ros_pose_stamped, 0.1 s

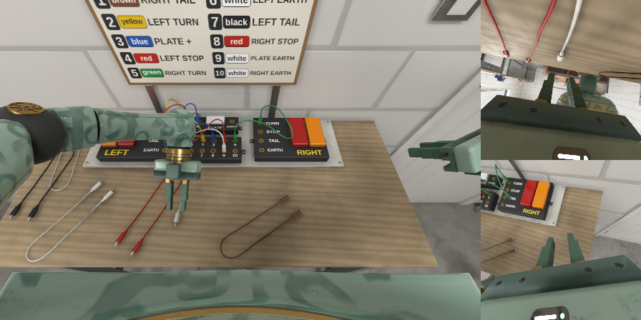R 388 -404 211, 56 25 -79, 42 -91 1, 26. L 313 169 59, -82 6 -57, -7 -100 1, 26. Base. Head 0 57. Camera 107 0 606, 54 0 -84, 0 -100 0
right_pose: {position: {x: 0.3877, y: -0.4035, z: 0.2112}, orientation: {x: -0.925, y: -0.203, z: -0.314, w: 0.064}}
right_gripper: {position: 0.0256}
left_pose: {position: {x: 0.3127, y: 0.1685, z: 0.0594}, orientation: {x: -0.886, y: 0.033, z: 0.463, w: 0.014}}
left_gripper: {position: 0.0256}
base: {forward: 0.0000, left: 0.0000, turn_left: 0.000}
head: {pan: 0.002, tilt: 1.000}

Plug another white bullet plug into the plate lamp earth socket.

right_pose: {position: {x: 0.3876, y: -0.4035, z: 0.2112}, orientation: {x: -0.925, y: -0.203, z: -0.314, w: 0.064}}
left_pose: {position: {x: 0.3115, y: 0.1704, z: 0.0548}, orientation: {x: -0.884, y: 0.033, z: 0.466, w: 0.014}}
base: {forward: 0.0000, left: -0.0001, turn_left: 0.000}
